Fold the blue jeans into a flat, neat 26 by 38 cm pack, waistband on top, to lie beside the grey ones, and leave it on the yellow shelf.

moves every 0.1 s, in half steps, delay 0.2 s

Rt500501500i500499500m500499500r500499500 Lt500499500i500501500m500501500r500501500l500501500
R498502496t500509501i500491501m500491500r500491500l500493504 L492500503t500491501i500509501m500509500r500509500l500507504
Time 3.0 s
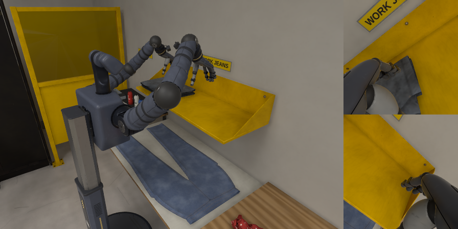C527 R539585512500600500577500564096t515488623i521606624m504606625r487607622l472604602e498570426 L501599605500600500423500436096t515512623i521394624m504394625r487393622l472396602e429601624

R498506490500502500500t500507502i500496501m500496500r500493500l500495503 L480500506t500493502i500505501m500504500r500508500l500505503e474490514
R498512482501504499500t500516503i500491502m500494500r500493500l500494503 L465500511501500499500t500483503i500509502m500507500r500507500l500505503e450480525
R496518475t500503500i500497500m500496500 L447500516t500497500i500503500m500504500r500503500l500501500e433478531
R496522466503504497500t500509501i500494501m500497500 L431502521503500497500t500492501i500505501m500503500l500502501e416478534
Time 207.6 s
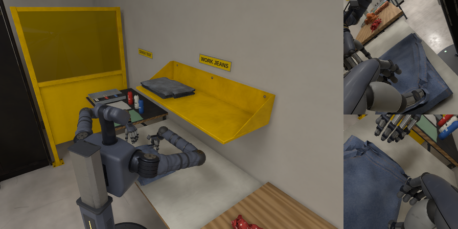C527 R474741587500600500451500587044t515518624i521576625m504576625r488576621l473579609e543704511 L423741613506598480444520581049t555459618i523389621m504400628r487407623l471415608e350677600

Lt489483488i501493493m500490491
Lt492496500i500496495m500494494r500495495l498493493
Lt496499500l499496496
R497500497 L498506496499500499500t496498500
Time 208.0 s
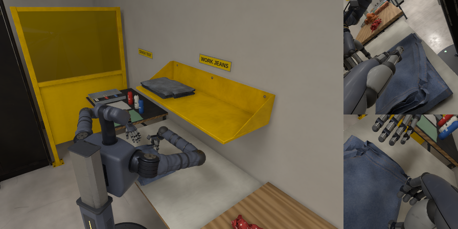C527 R474741587500600500451500587044t515518624i521576625m504576625r488576621l473579609e543704511 L423741613506598480444520581028t559398574i527359600m505349605r483358600l461381590e350677600

R494502495500502500500 L498512490499498499500
R493506490 L498518485498496496500
R491508489500504500500 L498524479498494496500
R488512486500504500500 L496534475498492493500
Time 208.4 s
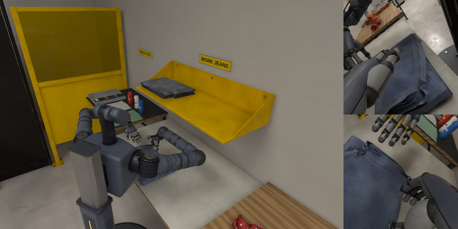C527 R473741587500600500452500588044t515518624i521576625m504576625r488576621l473579609e542704511 L423743612507598479444521580029t556396575i527357597m505347602r483355598l460377586e348678600

R485518484500504500500 L493542472498490493500t501500500
R485524484500506500500 L493546475497488492500
R487526485500506500500e497510497 L493548478497490492500t501500500e478520491
R487530485500506500500 L492550482497490492500t499500500e483520492
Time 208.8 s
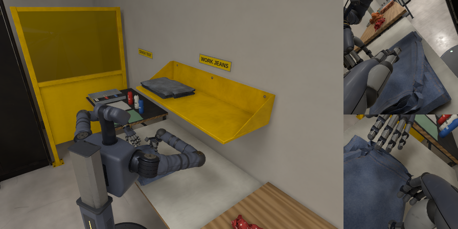C527 R471744584500600500454500589044t515518624i521576625m504576625r488576621l473579609e542706510 L422749607512597478440524576029t556396574i527357597m505347602r483355598l460377586e344681598

R490532488500506500500 L490550488498490493500
R488536489 L490552493498492496500t499500500
R490540490 L491550498
R493540490 L493546499
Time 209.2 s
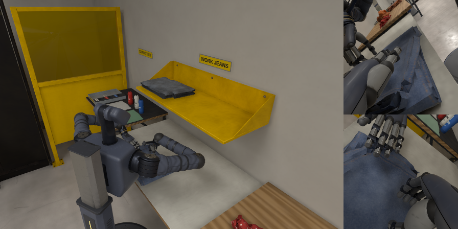C527 R468750581500600500458500591044t515518624i521576625m504576625r488576621l473579609e542709509 L421760603519596477436530571030t556396574i527357597m505347602r483355598l460377586e340686596

R495536493 L494536500
R496528496 L496526502501500499500
R497520497 L496518502
L496510504
